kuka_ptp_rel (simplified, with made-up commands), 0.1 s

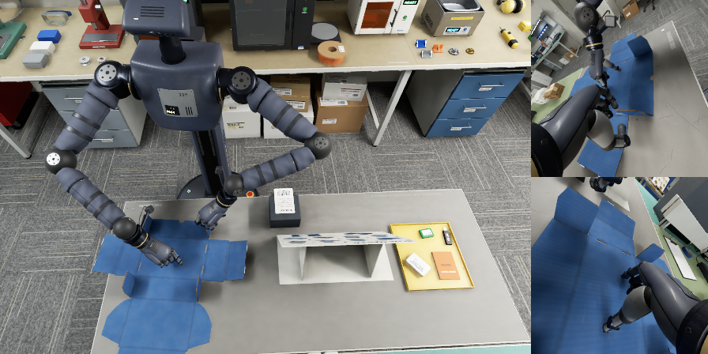R joints 67 29 -98 80 87 -32 -24, 538 -35 14, 1 1 -100, 34 94 1, 67, tips 13 -11 123, 14 100 125, 7 44 70, -10 41 62, -22 39 56. L joints 59 57 -86 122 57 -44 11, 417 125 95, 0 0 -100, -53 85 0, 20, tips 16 -23 106, 17 -71 108, 6 -44 74, -10 -40 66, -22 -39 60. Torso joints 749. Base. Camera 934 361 1186, -56 -4 -83, -7 100 0

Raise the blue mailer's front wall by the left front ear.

R: GRIP(52.4)
R: SET_thumb({thumb_x 0.1, thumb_y 1.1, thumb_z 0.2})
L: PTP_REL {A1 0.67, A2 -1.26, A3 -1.11, A4 -1.19, A5 4.95, A6 0.46, A7 -7.78}
L: GRIP(19.4)
